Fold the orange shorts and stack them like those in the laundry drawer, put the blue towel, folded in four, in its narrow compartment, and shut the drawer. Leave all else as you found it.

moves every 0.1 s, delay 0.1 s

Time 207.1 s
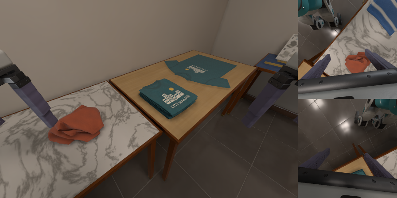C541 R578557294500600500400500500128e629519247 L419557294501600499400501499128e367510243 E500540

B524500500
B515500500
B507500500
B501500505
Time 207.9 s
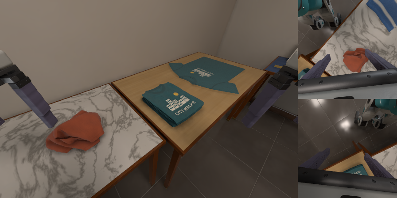C540 R578557294500600500400500500128e629519248 L419557294501600499400501499128e367510244 E500540

L499500499 B500500560
R499500500 B500500567
B500500572
B500500575
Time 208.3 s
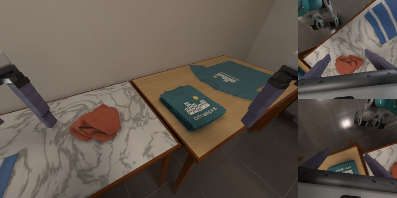C541 R577557294500600500400500500128e629519248 L419557294501600499400501499128e367511243 E500540

B500500576
B500500575
B500500571
B500500565
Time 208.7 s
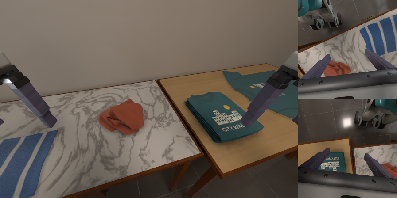C541 R577558295500600500400500500128e629519248 L419557294501600499400501499128e367511243 E500540

B500500558
B500500549
B500500537
R501500499 B500500525
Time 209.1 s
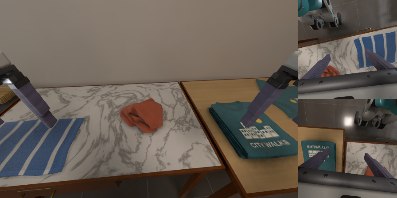C541 R577558295500600500400500500128e629519248 L419557294501600499400501499128e367511243 E500540

B500500513
R501500499 L501500501
hold
hold
